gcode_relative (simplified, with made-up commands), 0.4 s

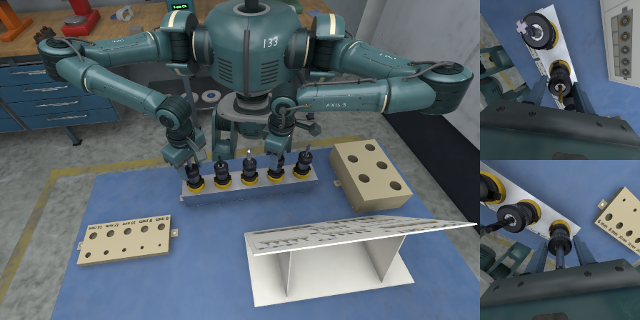R 372 -133 149, 0 -1 -100, 88 -48 1, 50. L 302 111 149, 1 1 -100, 95 -31 1, 49. Base. Camera 764 84 690, -63 -12 -77, -15 99 -3

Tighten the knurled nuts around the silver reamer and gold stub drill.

T1 G91 G1 X0.0 Y0.0 Z0.0 A0.0 B0.0 C0.0 S30.0
T2 G91 G1 X0.0 Y0.0 Z0.0 A0.0 B0.0 C0.0 S30.0
